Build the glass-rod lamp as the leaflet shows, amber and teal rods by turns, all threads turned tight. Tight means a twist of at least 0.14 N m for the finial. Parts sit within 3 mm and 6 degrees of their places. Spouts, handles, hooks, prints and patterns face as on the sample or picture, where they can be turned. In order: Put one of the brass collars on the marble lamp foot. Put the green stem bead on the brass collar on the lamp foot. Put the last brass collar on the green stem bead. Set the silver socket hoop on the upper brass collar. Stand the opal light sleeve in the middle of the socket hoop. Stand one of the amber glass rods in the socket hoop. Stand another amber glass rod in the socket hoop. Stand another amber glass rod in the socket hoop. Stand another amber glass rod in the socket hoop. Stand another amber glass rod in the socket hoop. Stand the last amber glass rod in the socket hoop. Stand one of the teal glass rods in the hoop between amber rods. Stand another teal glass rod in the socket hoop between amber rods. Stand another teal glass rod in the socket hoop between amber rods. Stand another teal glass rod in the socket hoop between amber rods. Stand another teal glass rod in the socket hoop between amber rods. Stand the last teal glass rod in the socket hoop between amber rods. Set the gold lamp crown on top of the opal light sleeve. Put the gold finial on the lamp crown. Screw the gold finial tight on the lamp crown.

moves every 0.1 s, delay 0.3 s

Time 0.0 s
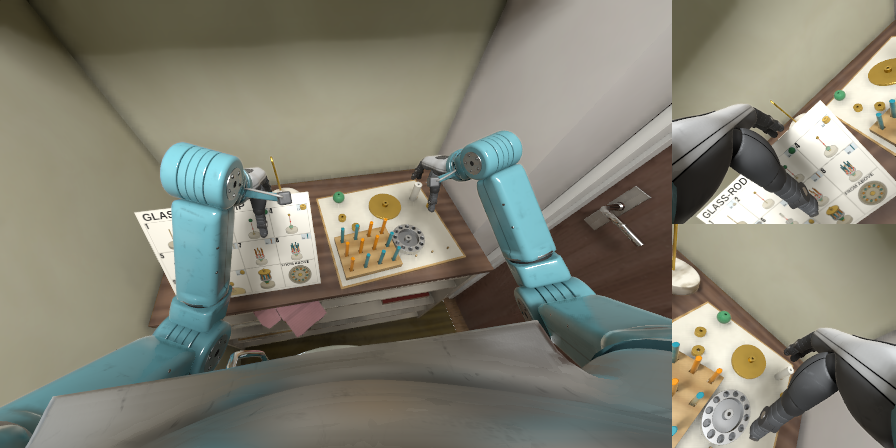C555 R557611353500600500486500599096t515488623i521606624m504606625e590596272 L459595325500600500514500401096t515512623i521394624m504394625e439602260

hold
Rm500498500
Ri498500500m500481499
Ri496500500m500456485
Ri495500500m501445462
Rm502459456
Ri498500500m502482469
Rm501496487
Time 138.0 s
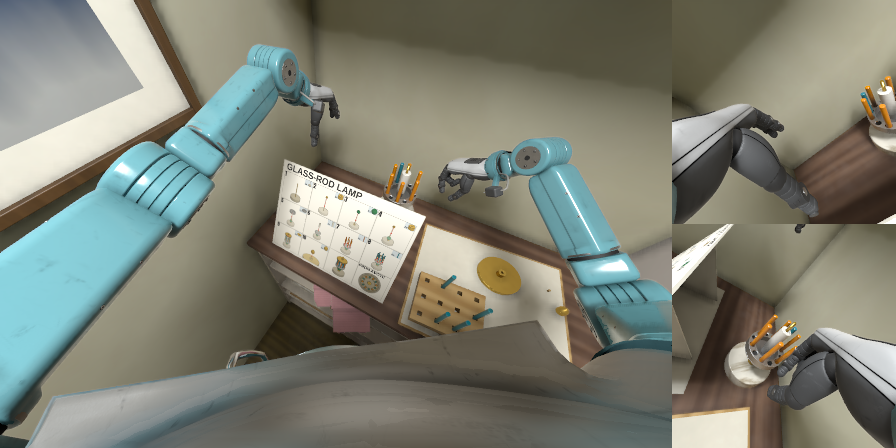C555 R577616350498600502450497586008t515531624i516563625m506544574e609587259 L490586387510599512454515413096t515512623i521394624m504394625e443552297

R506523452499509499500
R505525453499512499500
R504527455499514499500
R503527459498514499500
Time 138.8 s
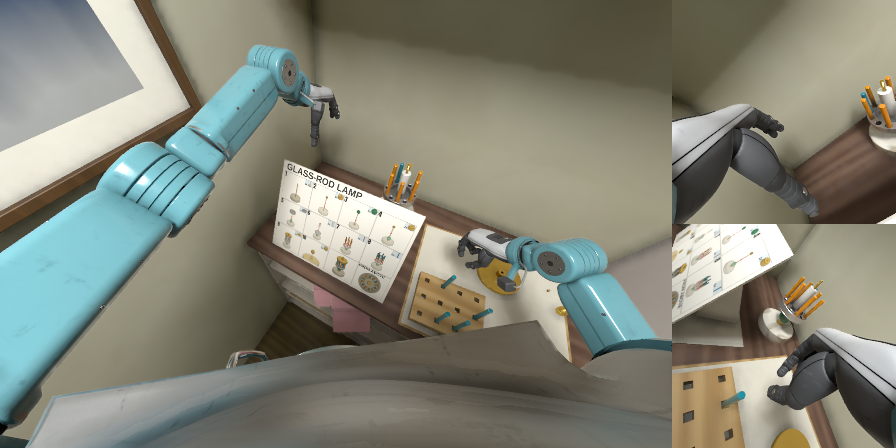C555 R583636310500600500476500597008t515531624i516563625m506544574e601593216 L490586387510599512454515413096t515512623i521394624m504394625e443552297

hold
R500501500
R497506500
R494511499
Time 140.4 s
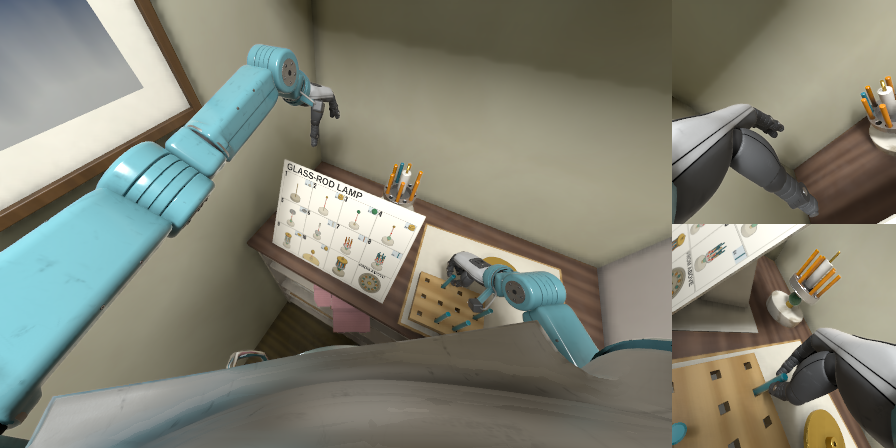C555 R580650307500600500485500599002t515535624i516560625m506544574e592598212 L490586387510599512454515413096t515512623i521394624m504394625e443552297

R500498500m500500497
R500491500m500500497
R500483500m500500497
R500476501m500500497
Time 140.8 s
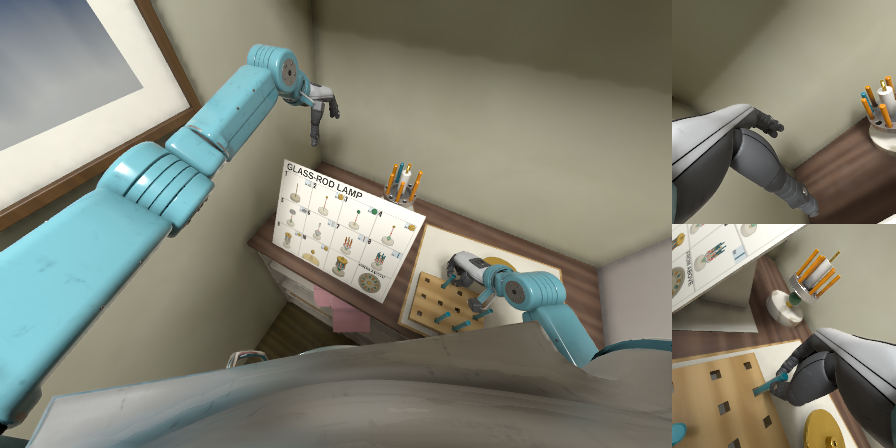C555 R580649307500600500485500599000t515537624i516559624m506544571e592598212 L490586387510599512454515413096t515512623i521394624m504394625e443552297

R500471503500501500500m500500497
R501470513500504500500
R502471526500507500500t502513496m500500497
R502474538501510500500
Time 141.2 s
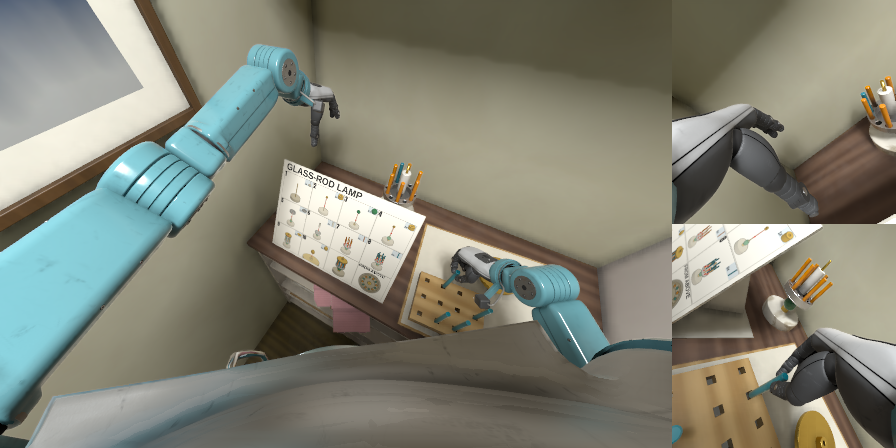C555 R580640308500600500485500599000t515537624i516559624m506544567e594596213 L490586387510599512454515413096t515512623i521394624m504394625e443552297

R502478546501512500500
R501481549500513500500m500501498
R501484551500512500500
R500486552501512500500
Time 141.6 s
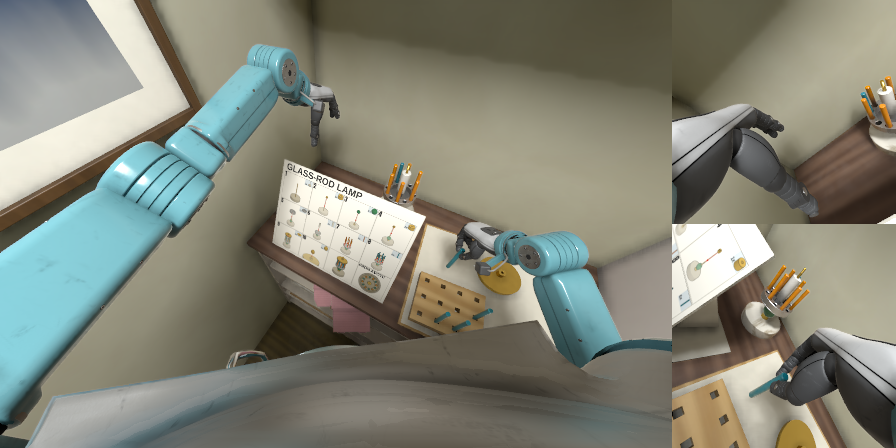C555 R581629323500600501499499600000t515537624i516559624m506544564e594601230 L490586387509599512454515413096t515512623i521394624m504394625e443552297

R498487552501511499500
R496488552501510499500
R496489552501510500500
R495491552501510500500
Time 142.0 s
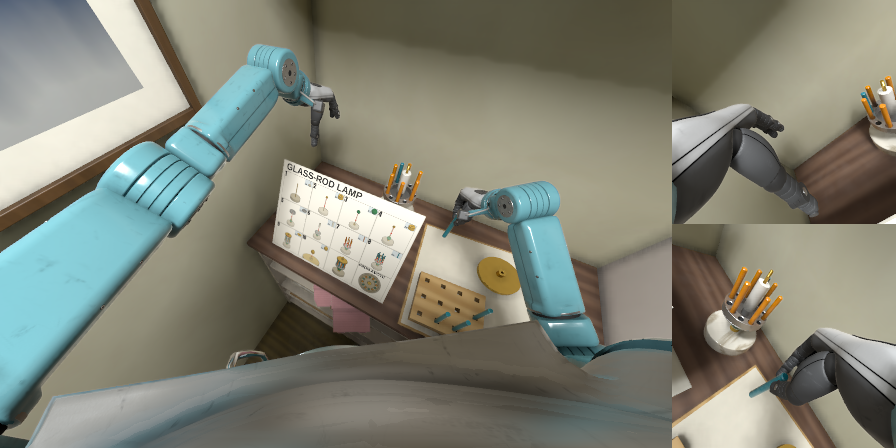C555 R581622345500600501517499599000t515537624i516559624m506545563e589603255 L490586387509599512454515413096t515512623i521394624m504394625e443552297

R493492552501509500500
R490492552501508500500
R487492551501508499500
R482493545502508499500
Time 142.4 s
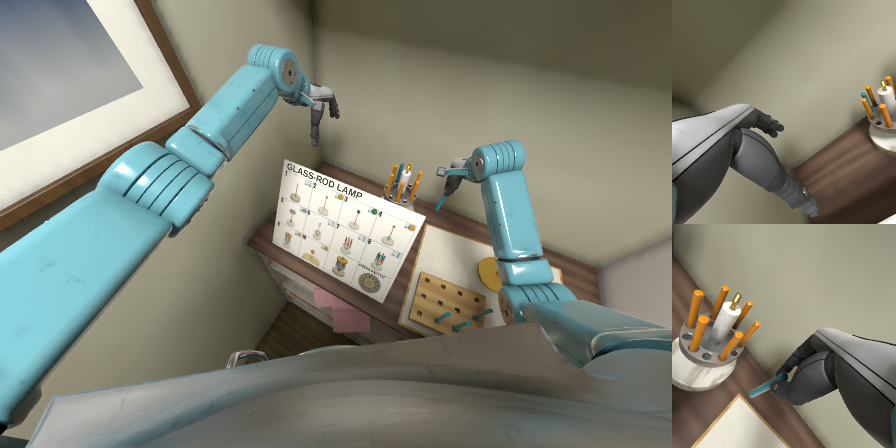C555 R579618367500600501532499595000t515537624i516559624m506545563e581597277 L490586387509599512454515413096t515512623i521394624m504394625e443552297

R477494537502507500500
R474496523501505500500
R474499509501503500500
R481503501
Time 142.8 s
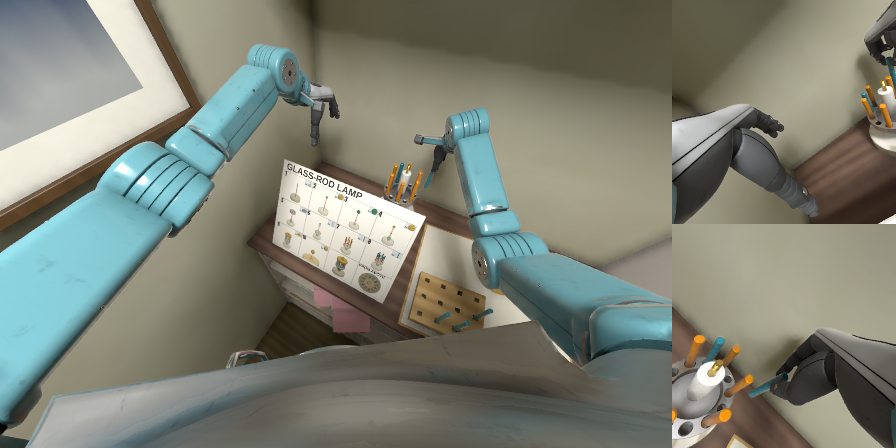C555 R571615387501600501543498590000t515537624i516559624m506545563e570587294 L490586387509599512454515413096t515512623i521394624m504394625e443552297

R489506498
Rt503513495i502488496
hold
R500500500
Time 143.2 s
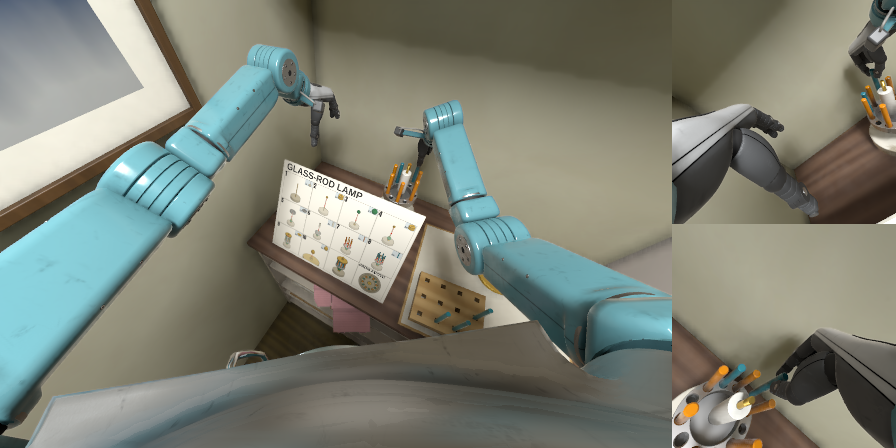C555 R563616389501600502545498589000t515537624i516559624m506545563e565586296 L490586387510599512454515413096t515512623i521394624m504394625e443552297

hold
hold
R500502499501500500500
R500504498502500501500
